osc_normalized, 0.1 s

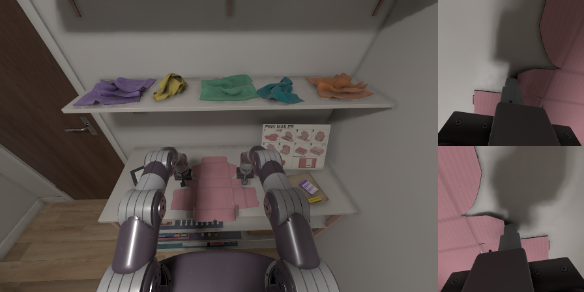R 568 -158 19, 0 -1 -100, 1 -100 1, 0. L 562 193 19, 0 1 -100, 1 -100 -1, 0. Base. Camera 28 -1 858, 72 -1 -70, -1 -100 0

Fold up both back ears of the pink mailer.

[-0.003, 0.010, 0.046, 0.000, 0.000, 0.000, 1.00, -0.001, -0.008, 0.042, 0.000, 0.000, 0.000, 1.00, 0.000, 0.000, 0.000]
